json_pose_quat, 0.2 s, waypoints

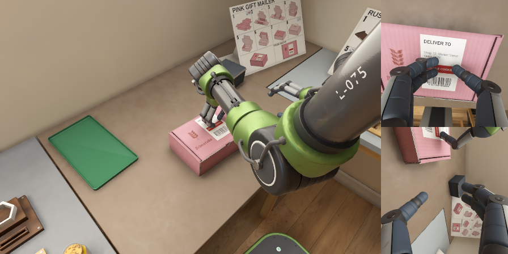R 380 -126 173, 82 4 -57, 57 3 82, 60, tips 0 -39 145, 12 38 147, -12 38 147. L 503 17 94, 6 3 -100, 5 -100 -3, 23, tips 0 22 143, 12 -18 144, -12 -19 145. Base. Camera 69 459 692, 55 -43 -72, -61 -79 1
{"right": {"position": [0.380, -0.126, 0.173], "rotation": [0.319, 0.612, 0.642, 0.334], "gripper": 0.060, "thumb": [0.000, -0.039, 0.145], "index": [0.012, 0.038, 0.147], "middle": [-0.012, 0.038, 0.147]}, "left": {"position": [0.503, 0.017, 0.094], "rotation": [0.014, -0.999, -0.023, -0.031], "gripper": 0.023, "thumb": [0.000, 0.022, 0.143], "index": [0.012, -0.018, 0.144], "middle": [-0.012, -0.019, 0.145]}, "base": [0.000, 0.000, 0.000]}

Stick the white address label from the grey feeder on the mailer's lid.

{"right": {"position": [0.380, -0.125, 0.173], "rotation": [0.319, 0.613, 0.641, 0.334]}, "left": {"position": [0.485, 0.017, 0.092], "rotation": [0.015, -0.999, -0.023, -0.031], "gripper": 0.034, "thumb": [0.000, 0.027, 0.146], "index": [0.012, -0.026, 0.147], "middle": [-0.012, -0.026, 0.147]}}
